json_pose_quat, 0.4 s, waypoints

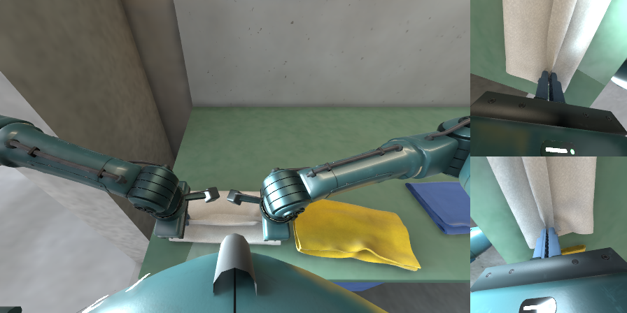R 324 -84 840, 23 -2 -97, 97 -1 23, 3. L 328 129 843, 22 0 -97, -97 1 -22, 5. Base. Head 0 45. Camera 110 0 1290, 71 0 -71, 0 -100 0
{"right": {"position": [0.324, -0.084, 0.840], "rotation": [0.089, 0.706, 0.699, 0.077], "gripper": 0.003}, "left": {"position": [0.328, 0.129, 0.843], "rotation": [0.081, -0.701, 0.705, -0.078], "gripper": 0.005}, "base": [0.000, 0.000, 0.000], "head": [-0.001, 0.787]}

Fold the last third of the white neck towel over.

{"right": {"position": [0.317, -0.084, 0.830], "rotation": [0.093, 0.705, 0.698, 0.080], "gripper": 0.006}, "left": {"position": [0.320, 0.129, 0.833], "rotation": [0.084, -0.700, 0.704, -0.081], "gripper": 0.006}, "head": [-0.001, 0.786]}
